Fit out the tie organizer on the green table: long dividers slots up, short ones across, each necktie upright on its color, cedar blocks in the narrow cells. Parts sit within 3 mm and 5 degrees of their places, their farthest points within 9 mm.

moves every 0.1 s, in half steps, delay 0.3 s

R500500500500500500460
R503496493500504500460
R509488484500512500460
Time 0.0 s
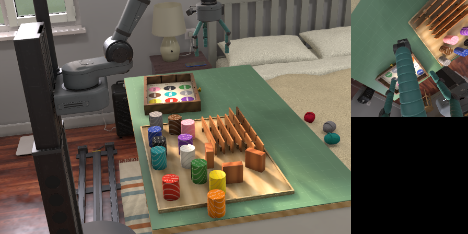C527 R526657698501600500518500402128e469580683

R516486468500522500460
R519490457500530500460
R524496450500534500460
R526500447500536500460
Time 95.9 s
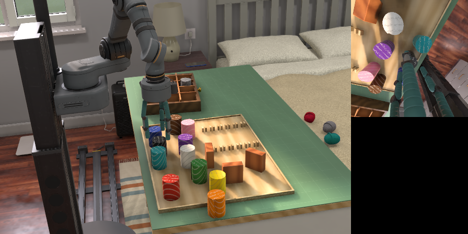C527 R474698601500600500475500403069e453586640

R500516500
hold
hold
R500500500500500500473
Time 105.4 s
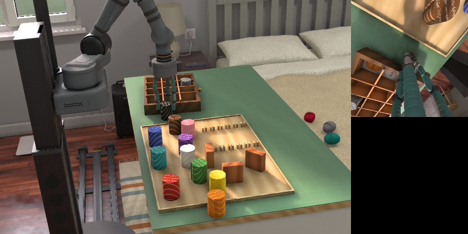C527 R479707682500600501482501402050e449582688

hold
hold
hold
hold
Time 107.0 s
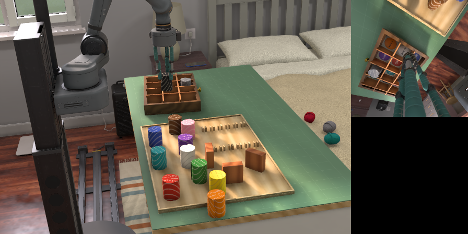C527 R480680708500600500479500402040e431574700

R503498610502502498500
R503502610502502498500
R503506608502504500500
R503512602
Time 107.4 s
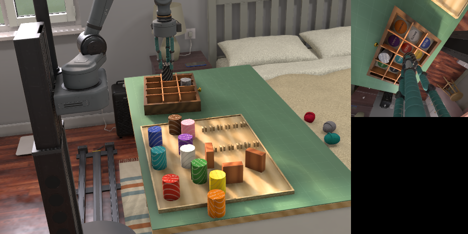C527 R481678732500600499477499403040e433577710

R504518587504502499500
R503522569e509530541
R501526543
R500526520
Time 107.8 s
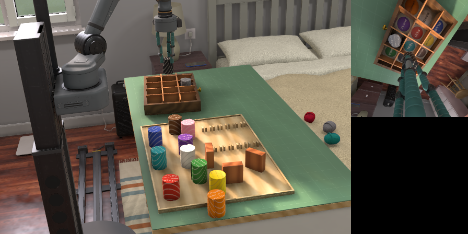C527 R481681754500600499475499403040e437583722

R503516505
R504506499
hold
hold
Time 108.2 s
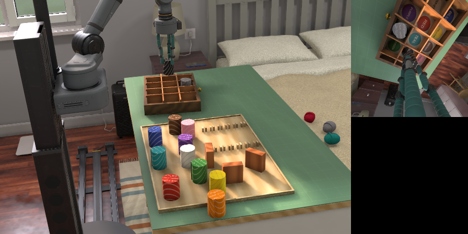C527 R481685760500600500475500403040e438587727

hold
R500518502
R501538504
R501552504
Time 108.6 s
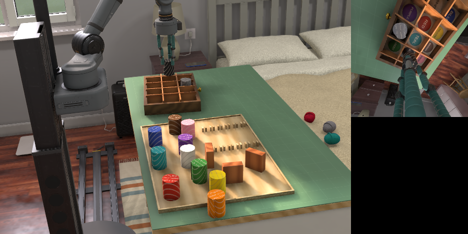C527 R481685760501600501475501403040e438587726

R500558502
R500554500
R500542500502500498500
R500530500
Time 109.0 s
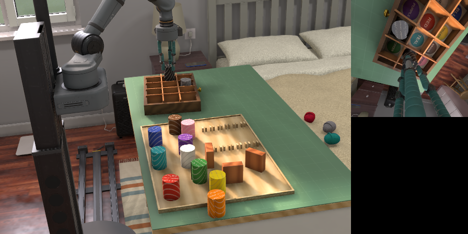C527 R482696761500600501475501403040e441592729

R500520500502500500520
R500510500
R500502500500500500500
hold
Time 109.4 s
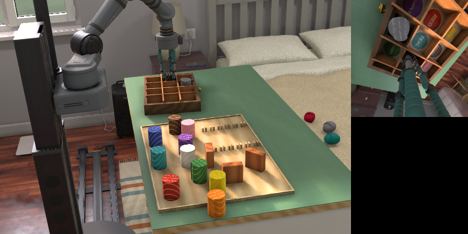C527 R482704761501600502475502403041e443595731

hold
hold
hold
hold
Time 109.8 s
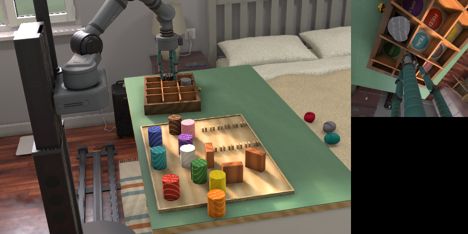C527 R482704761501600502475502403060e443595731

R502500500
R504498501498500500478
hold
hold
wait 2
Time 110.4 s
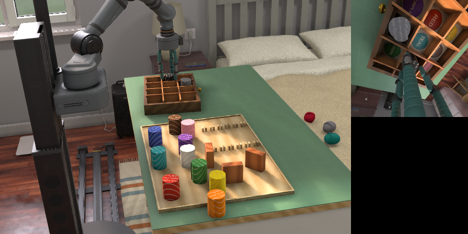C527 R482703761501600501475501403055e443595731

hold
hold
R500494500
R498490500
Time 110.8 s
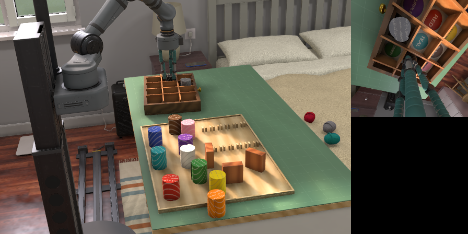C527 R482704761501600501475501403038e443595731

R498490500
R498492498
R498496498
R498500498
R498506498
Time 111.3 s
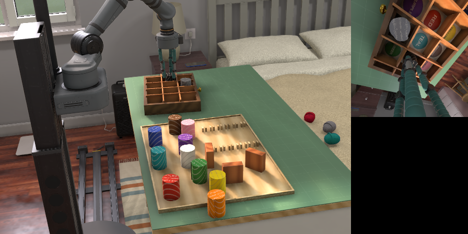C527 R482702761501600501475501403038e443594731

R500510498
R500508500
R500506500500500500522
R500504500
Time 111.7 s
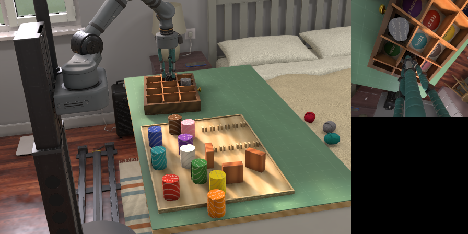C527 R481702761501600501475501403038e443594731

R500502500
hold
hold
hold
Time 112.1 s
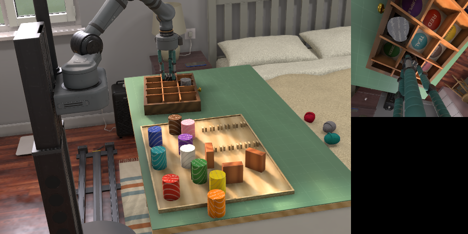C527 R481704761501600501475501403050e443595731

hold
hold
R502478500
R502456498500500500510
R498456482
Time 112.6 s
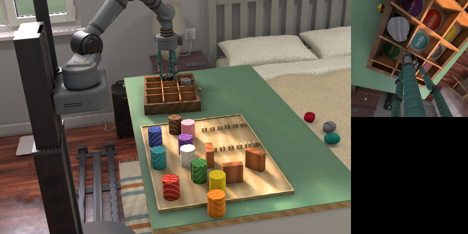C527 R481704761501600501475501403060e443595731

R496468462
R496480433
R493490409
R490494398
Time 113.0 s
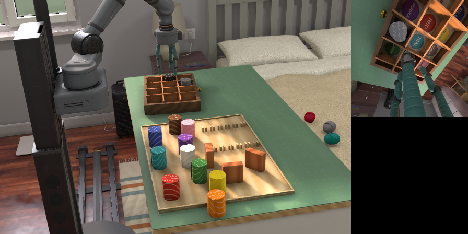C527 R481695757501600501475501403070e440589727

R490494396
R490496396
R492498395e485482450
R492498395
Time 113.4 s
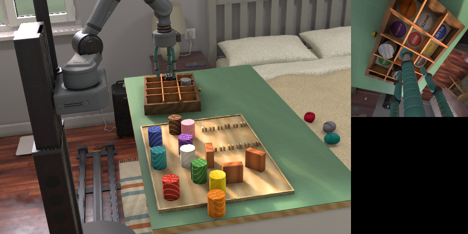C527 R479693735501600501475502403070e437582715

R490498396
R492498395
R492500395
R492500395
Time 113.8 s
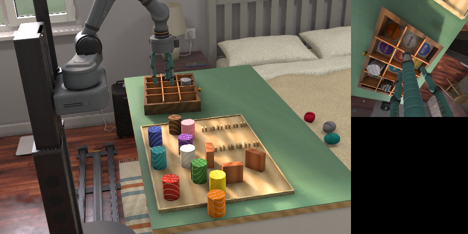C527 R477693712501600501475502403070e434578703

R492500395
R492500395498500502500
R492500395
R493502393
